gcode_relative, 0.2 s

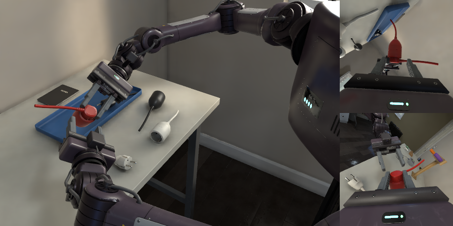R 581 -261 173, 56 78 -28, 68 -23 70, 35. L 599 -208 159, 8 -100 -4, 79 4 61, 59. Camera 516 388 618, -17 -79 -59, -98 20 0

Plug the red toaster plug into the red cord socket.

T1 G91 G1 X6.0 Y-21.1 Z-18.8 A-6.2 B2.8 C-3.6 S0.0
T2 G91 G1 X-0.2 Y0.3 Z0.8
